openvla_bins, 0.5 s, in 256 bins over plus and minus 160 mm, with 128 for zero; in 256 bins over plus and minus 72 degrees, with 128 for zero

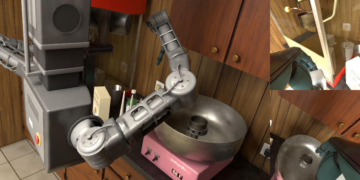R 154 -131 1222, -13 88 46, 83 -15 53, 96, tips 15 -12 123, 21 106 124, 4 106 125, -13 107 122. L -383 -85 1634, 15 81 57, 29 51 -81, 33, tips 15 -20 124, 21 -68 125, 4 -68 126, -12 -64 121. Base. Camera 997, 13 -88 -46

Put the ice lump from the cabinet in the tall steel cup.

128 128 128 128 128 128 255 128 128 128 128 128 128 128 128 128 128 128 128 128 128 128 128 128 128 49 128 128 128 128 128 128 128 128 128 128 128 128 129 125 128
